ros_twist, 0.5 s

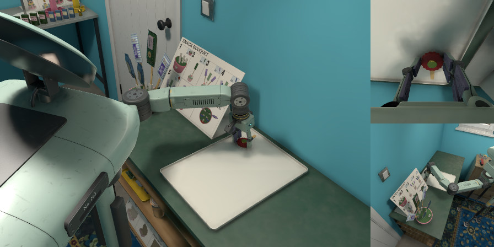R 767 -334 29, 20 -11 -97, 48 88 0, 51. Base. Camera -305 -457 923, 75 26 -61, 33 -94 0

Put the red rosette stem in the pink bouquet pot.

twist: {linear: {x: -0.015, y: 0.013, z: 0.066}, angular: {x: -0.05, y: -0.02, z: 0.06}}
gripper: {position: 0.042}
cmd_vel: {linear: {x: 0.000, y: 0.000}, angular: {z: 0.000}}
